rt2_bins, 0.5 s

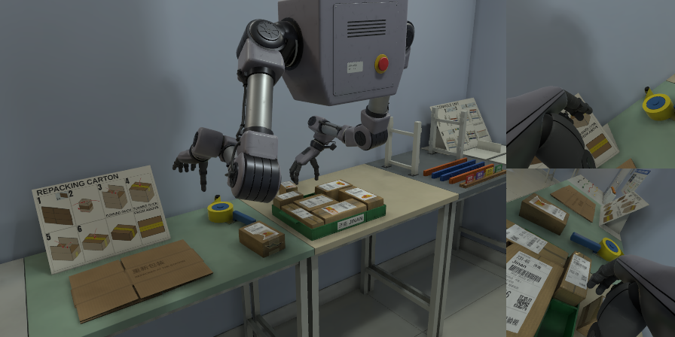R 471 -219 950, 0 0 -100, 22 98 0, 79, tips 15 0 124, 25 93 126, 5 94 125, -15 94 122, -38 93 108. L 329 320 1121, 31 0 -95, -95 0 -31, 96, tips 15 12 123, 26 -105 124, 5 -106 125, -16 -106 122, -40 -102 103. Base. Camera -838 739 1548, 84 -45 -32, -49 -87 -6

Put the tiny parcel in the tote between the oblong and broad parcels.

0 129 130 128 128 128 134 46 128 128 128 128 128 128 128 128 128 128 128 128 128 128 128 128 128 128 128 128 128 0 128 128 128 128 128 128 128 128 128 128 128 128 128 128 128 129 128 128
